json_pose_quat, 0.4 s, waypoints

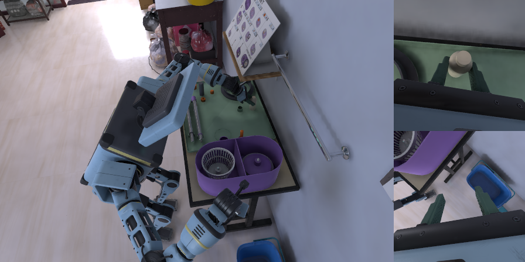R 524 -257 967, 12 35 -93, 95 -32 0, 60. L 595 510 789, 70 8 -71, 12 -99 0, 38. Base. Camera 511 -683 1959, -15 62 -77, 99 14 -7
{"right": {"position": [0.524, -0.257, 0.967], "rotation": [0.111, -0.798, -0.572, -0.152], "gripper": 0.060}, "left": {"position": [0.595, 0.510, 0.789], "rotation": [0.022, -0.923, -0.057, -0.380], "gripper": 0.038}, "base": [0.000, 0.000, 0.000]}

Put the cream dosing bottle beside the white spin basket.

{"right": {"position": [0.523, -0.257, 0.967]}, "left": {"position": [0.588, 0.496, 0.829], "rotation": [0.010, -0.920, -0.009, -0.392], "gripper": 0.029}}
